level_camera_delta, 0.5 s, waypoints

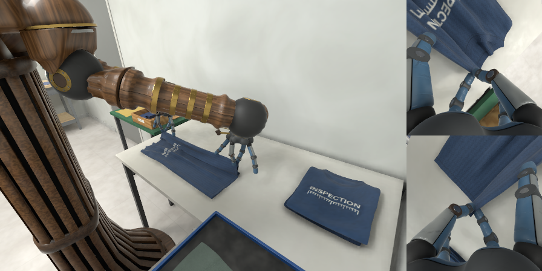R 114 604 837, -20 96 -21, 67 29 68, 0, tips 0 -9 180, 128 0 171, 1 10 180, -116 0 177. L -330 604 1277, -20 96 -20, -67 -29 -68, 0, tips 0 7 180, 115 0 177, 1 -11 179, -116 0 177. Base. Camera 694, -4 47 88, 100 8 0

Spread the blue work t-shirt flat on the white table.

R471454471499500501501t500527482i501500499m500463473r500500500 L471455471499500502500t500474483m499535474r500500500 B500500500
